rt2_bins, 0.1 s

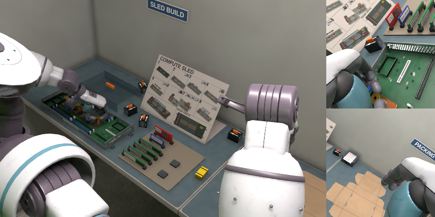R 429 -546 531, 0 0 -100, 100 0 0, 119, tips 21 -14 152, 30 130 154, 6 130 155. L 602 356 38, 0 2 -100, -82 57 1, 5, tips 25 -40 133, 27 -73 136, 9 -56 79. Base. Camera -206 -756 1133, 60 52 -60, 67 -75 2

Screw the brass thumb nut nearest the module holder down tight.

0 128 128 128 128 128 128 0 128 128 128 128 128 128 128 128 128 128 128 128 128 128 128 243 128 129 128 128 128 128 128 128 128 128 128 128
